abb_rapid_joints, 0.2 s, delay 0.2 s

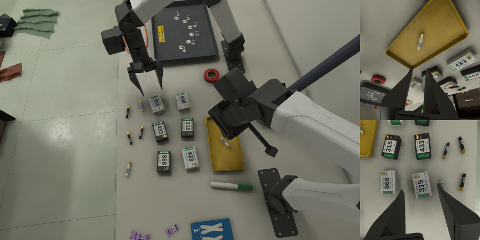R joints 11 30 83 70 59 86, 418 -104 895, -14 50 -85, 97 24 -2, 65. L joints 58 -14 121 54 89 -1, 189 93 900, 16 -27 -95, 86 51 0, 26. Camera 355 299 1477, -3 -42 -90, -99 12 -2
T_ROB_R: MoveAbsJ [10.7,30.1,83.3,69.6,58.6,86.1], vmax, fine, tool0;
T_ROB_R: g_MoveTo 65.2;
T_ROB_L: MoveAbsJ [58.0,-13.9,121.2,54.3,89.4,-1.0], vmax, fine, tool0;
T_ROB_L: g_MoveTo 26.1;

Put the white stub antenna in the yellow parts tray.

T_ROB_L: MoveAbsJ [58.0,-17.4,117.9,63.5,89.4,-1.0], vmax, fine, tool0;
